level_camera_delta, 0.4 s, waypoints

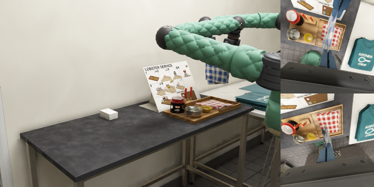R 440 253 1871, 16 97 -18, 74 0 67, 2. L 520 252 1779, -15 97 18, 75 0 66, 3. Base. Camera 583, 0 25 97, 100 1 0

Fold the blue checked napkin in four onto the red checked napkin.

R500500500500500500498 L499500500500500500498 B500500500
